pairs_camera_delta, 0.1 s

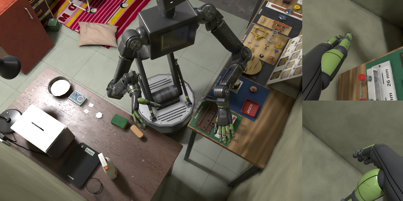R 4 69 1220, 83 52 -21, -56 73 -40, 96, tips 15 -12 123, 21 106 124, 4 106 125, -13 107 122, -28 104 102. L 416 153 1528, 40 57 72, 20 -82 54, 30, tips 55 -104 74, 27 -144 97, 5 -154 102, -18 -145 97, -40 -123 85. Base. Camera 2338, -3 -44 -90

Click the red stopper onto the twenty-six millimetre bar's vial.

R: position x=+0 y=+0 z=+0 rotation rx=-0.1 ry=+0.0 rz=+0.0 | L: position x=+4 y=+8 z=+3 rotation rx=-5.2 ry=-6.1 rz=-6.2 grip=+1 thumb thumb_x=+0 thumb_y=+0 thumb_z=+0 index index_x=+0 index_y=+1 index_z=+0 middle middle_x=+0 middle_y=+0 middle_z=+0 ring ring_x=+0 ring_y=+0 ring_z=+0 little little_x=+0 little_y=+0 little_z=+0 | base forward=+0 left=+0 turn_left=+0.0
